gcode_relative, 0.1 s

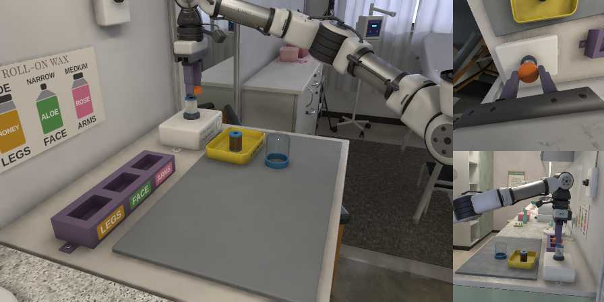R 850 68 147, -1 0 -100, -33 94 1, 40. Base. Camera 240 720 385, 55 -71 -43, -79 -61 0

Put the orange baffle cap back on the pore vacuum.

G91 G1 X0.6 Y0.6 Z-0.6 A0.0 B0.0 C0.0 S29.9
